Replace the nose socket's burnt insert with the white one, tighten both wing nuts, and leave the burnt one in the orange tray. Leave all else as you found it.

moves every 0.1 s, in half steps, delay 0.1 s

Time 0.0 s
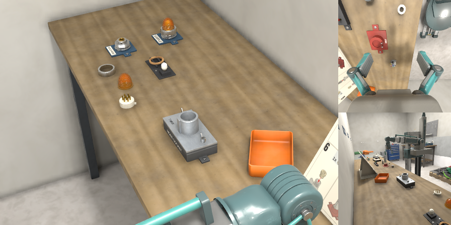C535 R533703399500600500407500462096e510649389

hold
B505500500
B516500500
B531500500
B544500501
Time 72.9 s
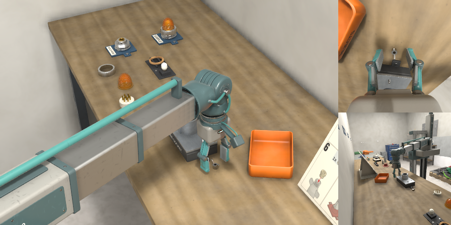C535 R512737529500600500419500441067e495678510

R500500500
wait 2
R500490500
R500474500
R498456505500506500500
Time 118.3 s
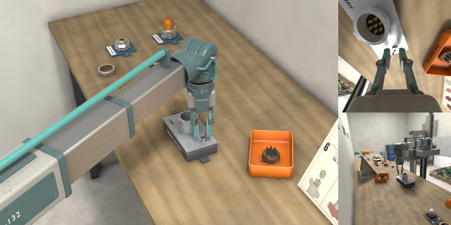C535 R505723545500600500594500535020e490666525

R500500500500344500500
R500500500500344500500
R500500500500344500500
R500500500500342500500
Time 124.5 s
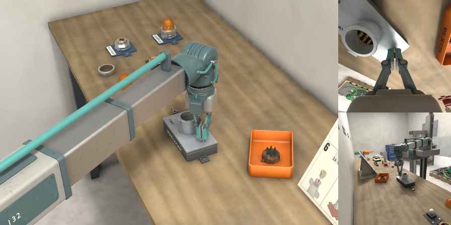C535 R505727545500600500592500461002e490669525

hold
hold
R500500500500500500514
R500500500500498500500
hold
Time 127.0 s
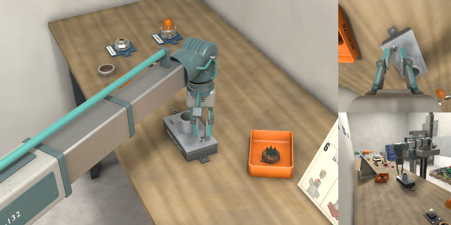C535 R505724545500600500401500487020e490666525

R500500500500344500500
R500500500500344500500
R500500500500344500500
R500500500500342500500
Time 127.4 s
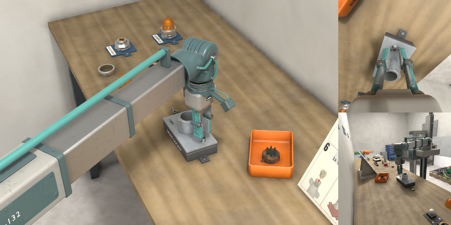C535 R505724545500600500458500409020e490666525

R500500500500342500500
R500500500500342500500
R500502500500352500500
R500512500500392500500
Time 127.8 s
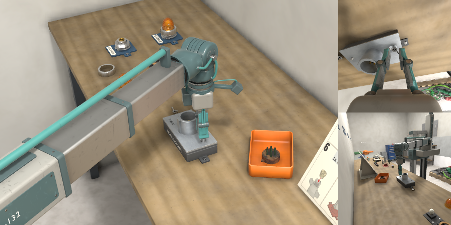C535 R505724545500600500535500406020e490666525

R500522500
R500520500
hold
R500506500502498499500
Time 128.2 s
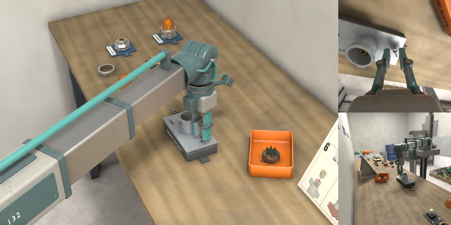C535 R505727545500600499566500425020e490669525

hold
hold
hold
R500500500500502500480
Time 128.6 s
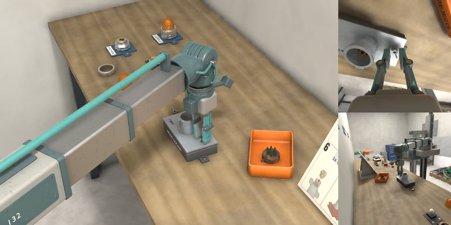C535 R505727545500600500566500425020e490669525

hold
R502500499500504500500
R502500499500512500500
R500500500500554500500
R500500500500600500500
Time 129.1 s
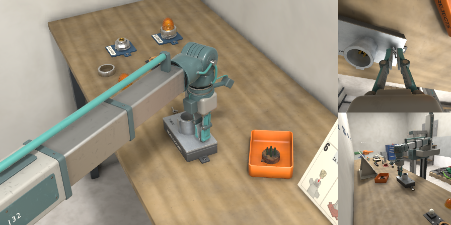C535 R505727545500600500562500422003e490669525

R500500500500634500500
R500500500500650500500
R500500500500654500500
R500500500500656500500
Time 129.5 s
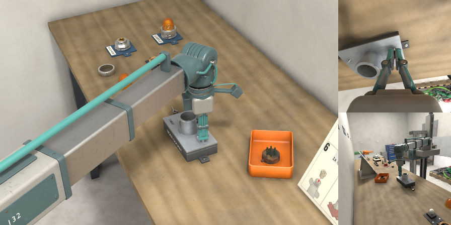C535 R505727545500600500494500400002e490669525

R500500500501656502500
R500500500501658502500
R500500500501658502500
R500500500501658502500
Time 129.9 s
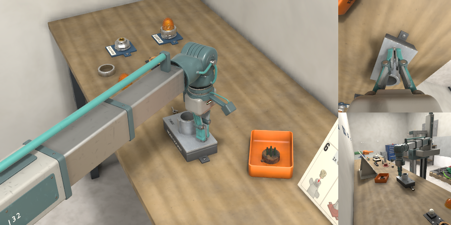C535 R505727545500600500418500442002e490669525

R500500500500656500500
R500500500500656500500
R500500500500656500500
R500500500500658500500
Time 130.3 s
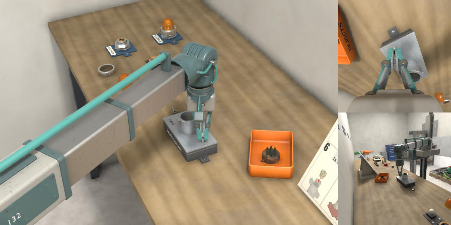C535 R505727545500600500404500527002e490669525

R500500500500658500500
R500500500500658500500
R500500500500656500500
R500500500500656500500
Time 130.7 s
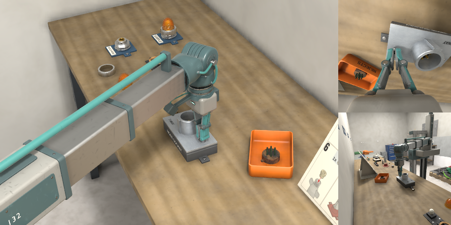C535 R505727545500600500472500596002e490669525

R500500500500656500500
R500500500500658500500
R500500500500658500500
R500500500500658500500
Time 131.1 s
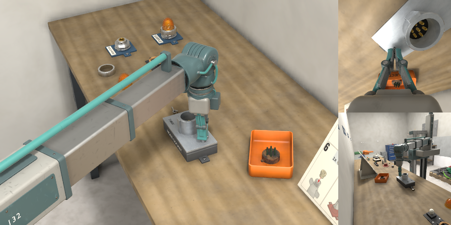C535 R505727545500600500548500588002e490669525

R500500500500656500500
R500500500500656500500
R500500500500656500500
R500500500500650500500
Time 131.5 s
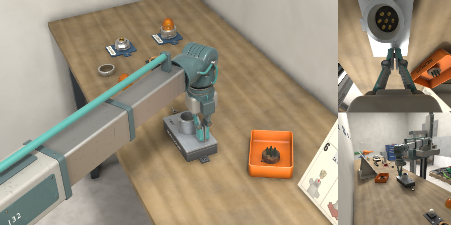C535 R505727545500600500600500507002e490669525

R500500500500608500500
R500500500500560500500
hold
hold
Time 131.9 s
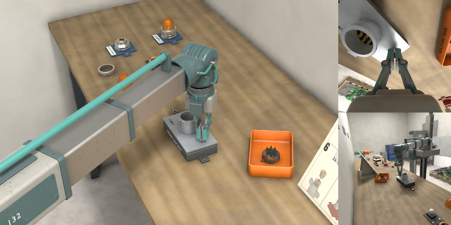C535 R505727545500600500592500461002e490669525

hold
hold
R500500500500500500514
hold
R500500500500498500500
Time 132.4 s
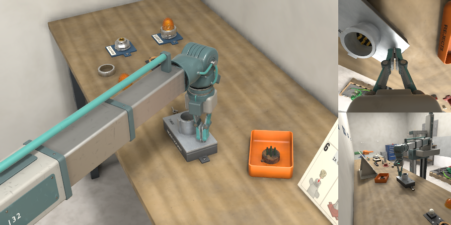C535 R505727545500600500592500460003e490669525

R500498500500490500500
R502488499500448500500
R502478499500402500500
R500478500500366500500
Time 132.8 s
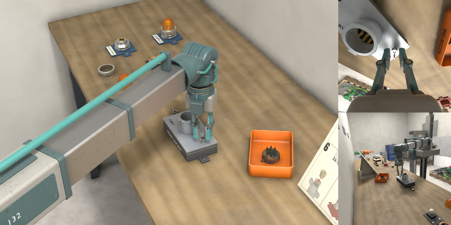C535 R505725545500600500600500493020e490668525

R500486500500350500500
R500494500500344500500
R500498500500344500500
R500500500500344500500
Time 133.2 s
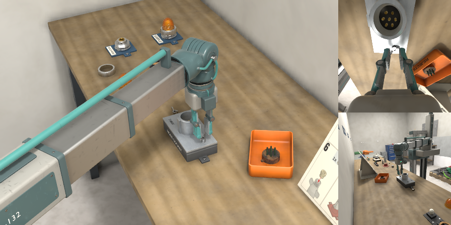C535 R505724545500600500577500564020e490667525

R500500500500344500500
R500500500500342500500
R500500500500342500500
R500500500500342500500
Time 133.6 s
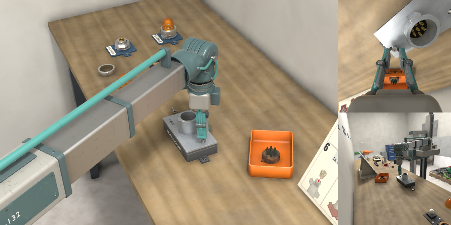C535 R505724545500600500487500599020e490667525

R500502500500352500500
R500512500500392500500
R500522500
R500520500
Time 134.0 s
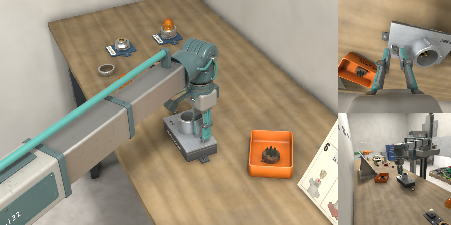C535 R505725545500600500436500577020e490668525

hold
hold
R500502500
hold
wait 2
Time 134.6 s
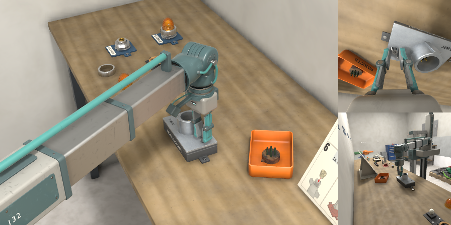C535 R505727545500600500434500575020e490669525

R500500500500500500480
R500500500500502500500
hold
R500500500500512500500
R500500500500546500500
R500500500500584500500
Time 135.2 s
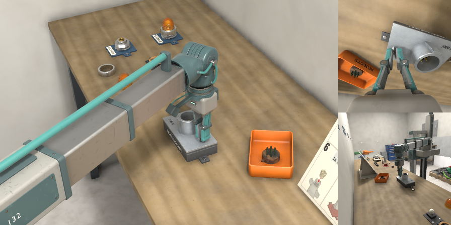C535 R505727545500600500437500578003e490669525

R500500500500612500500
R500500500500624500500
R500500500500630500500
R500500500500632500500
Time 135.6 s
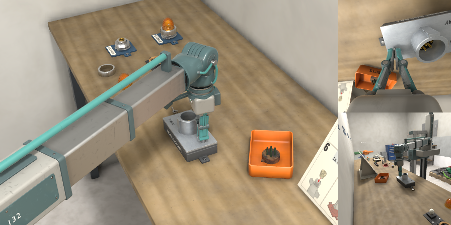C535 R505727545500600500503500600002e490669525

R500500500500632500500
R500500500500630500500
R500500500500630500500
R500500500500628500500
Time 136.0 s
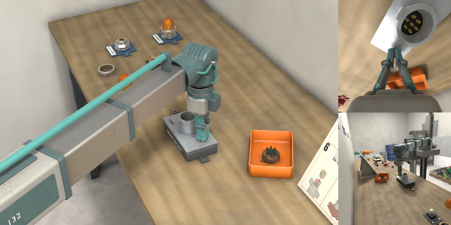C535 R505727545500600500570500571002e490669525

R500500500500618500500
R500500500500602500500
R500500500500582500500
R500500500500564500500
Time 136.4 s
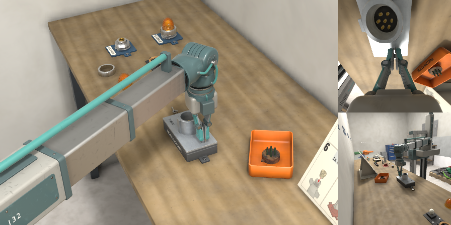C535 R505727545500600500597500524003e490669525

R500500500500542500500
hold
R500500500500512500500
hold
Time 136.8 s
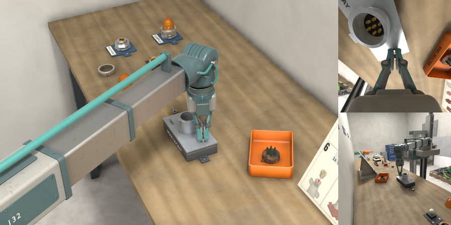C535 R505727545500600500600500503003e490669525

hold
hold
R500500500500504500514
hold
hold
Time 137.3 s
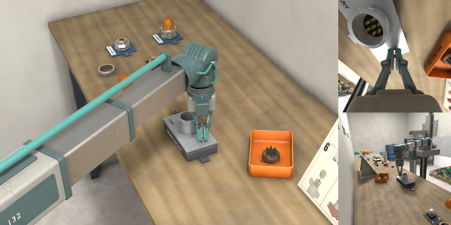C535 R505727545500600500600500502004e490669525

hold
hold
hold
hold
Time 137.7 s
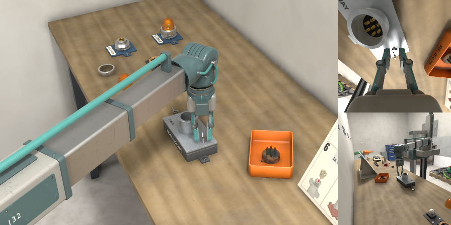C535 R505727545500600500600500501020e490669525

hold
R500490500
R500472500
R498454505500496500500
R494442513500490500500
R491442524500464500500
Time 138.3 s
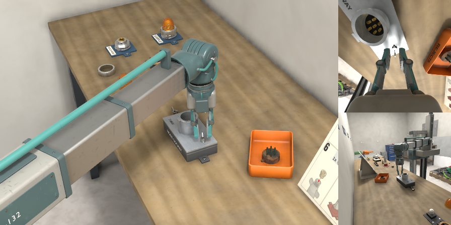C535 R505721546500600500600500503020e490664525

R488456532500424500500
R484470539500390500500
R482482544500370500500
R479490550500362500500
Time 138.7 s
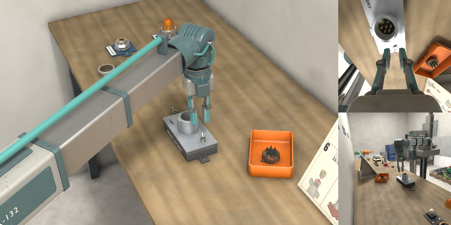C535 R502715552500600500585500552020e488659531

R478496554500360500500
R476500559500360500500
R474504564500360500500
R472508567500360500500
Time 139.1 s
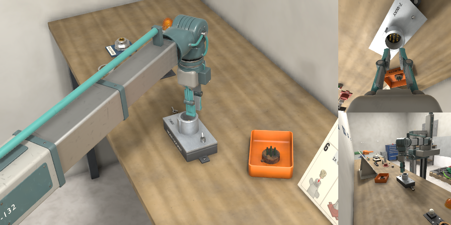C535 R498714561500600500522500598020e485658540

R473512569500360500500
R473516569500360500500
R472518567500360500500
R472520565500358500500
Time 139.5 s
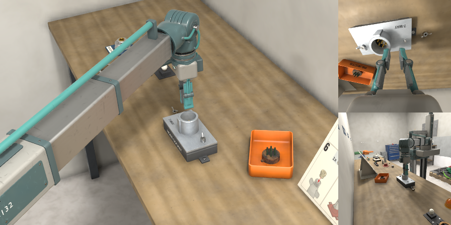C535 R494716571500600500454500589020e481660551

R474522564500358500500
R475524562500360500500
R478526558501360502500
R478528552501360502500
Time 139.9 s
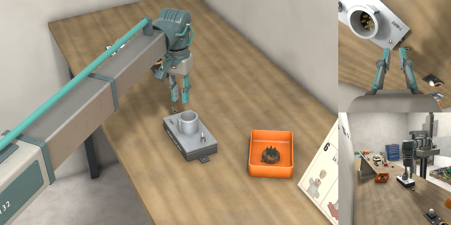C535 R490721583500600500402500518020e478664561

R482528546500360500500
R482532540500378500500
R485538535500412500500
R488534527500448500500
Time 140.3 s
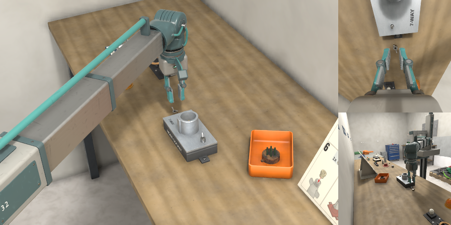C535 R487725589500600500411500455020e476668568

hold
R498510507
hold
hold
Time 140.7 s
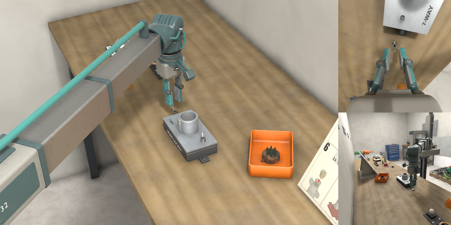C535 R486729592500600500419500441020e475671570

hold
R499518498
R499534498500498500500
R500546500
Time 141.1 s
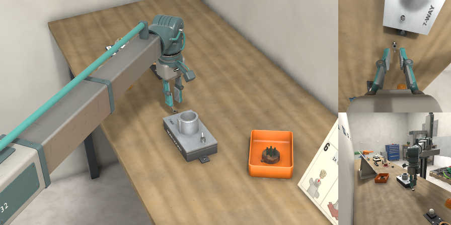C535 R486731592500600500419500441020e475673569

R500542500
R500530500
hold
hold
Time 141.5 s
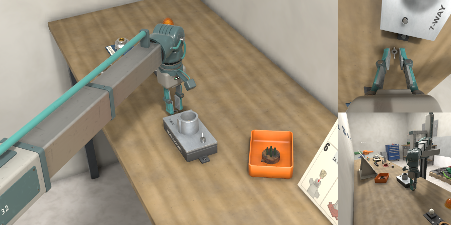C535 R486737592500600500420500441020e475678569

hold
hold
R500500500500500500480
hold
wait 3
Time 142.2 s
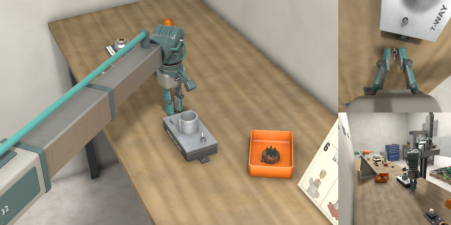C535 R486737592500600500420500441003e475678569

hold
hold
hold
R502490499
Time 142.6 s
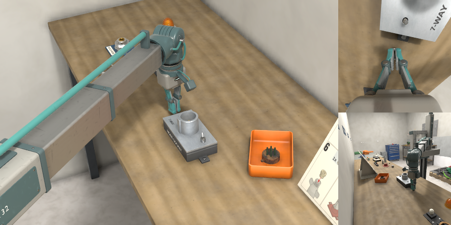C535 R486737592500600500420500441002e475678569

R503474497
R507454485
R515438463
R523434443
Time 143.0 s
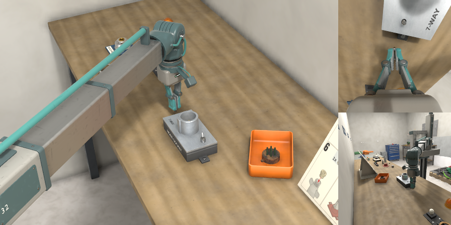C535 R487729588500600500420500441002e476673567

R528438429
R528458429
R524484441
R517500458
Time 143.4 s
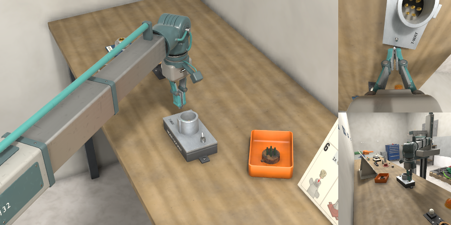C535 R491723578500600500419500441002e480666556

hold
hold
hold
hold
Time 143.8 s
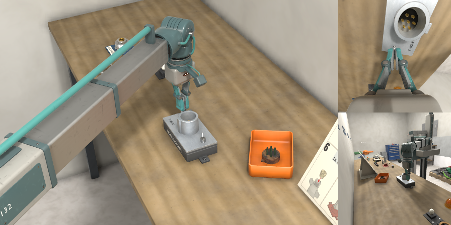C535 R492724576500600500420500441002e480666554

R502506499
R502512499
R502516499
R500516500500508500500
R500512500500546500500
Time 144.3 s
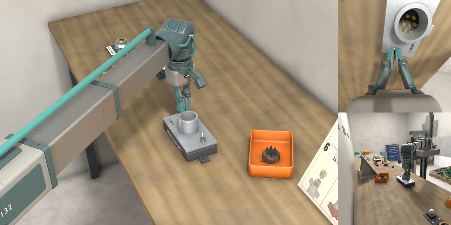C535 R493726575500600500419500441002e480668554

R500508500500588500500
R500502500500620500500
R500502500500636500500
R500502500502640499500
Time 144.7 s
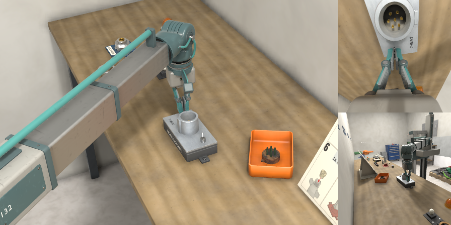C535 R492726576500600500400500495002e480669554

R500502500502642499500
R500502500500642500500
R500502500500642500500
R502502499500642500500
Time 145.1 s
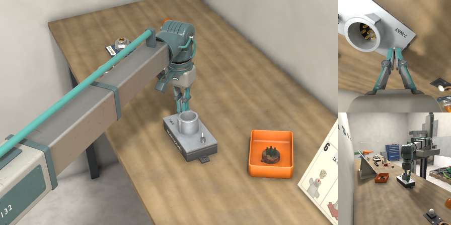C535 R492726576500600500428500569002e480669554

R502502499500642500500
R502502499500642500500
R500502500500642500500
R500502500500642500500
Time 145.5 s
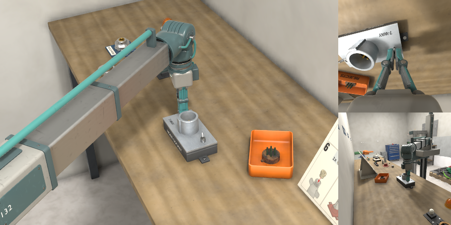C535 R492726576500600500500500600002e481669554

R500502500500644500500
R500502500500644500500
R502502499500642500500
R502502499500642500500
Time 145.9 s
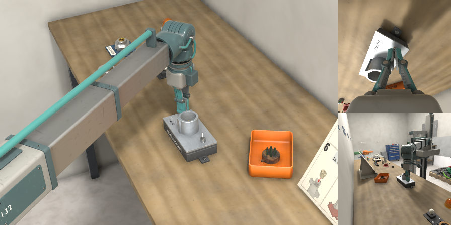C535 R492726576500600500579500561002e481669554

R502502499500642500500
R500502500500642500500
R500502500500636500500
R500502500500598500500
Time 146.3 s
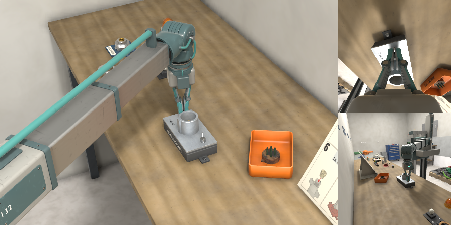C535 R492726576500600501599500487002e481669553

hold
hold
hold
R502502499498502501500
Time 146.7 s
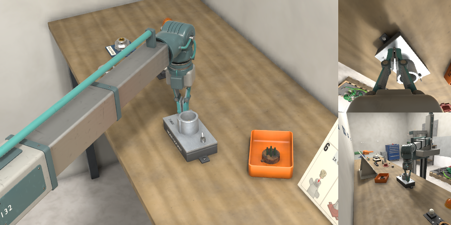C535 R492726576500600501596500472002e481669553

hold
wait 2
R500502500500500500514
R500502500500498500500
hold
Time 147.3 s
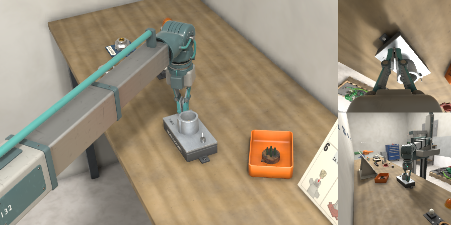C535 R493727575500600500596500472007e481669553

R500498500500488500500
R500488500500448500500
R500474500499402498500
R500476500499366498500
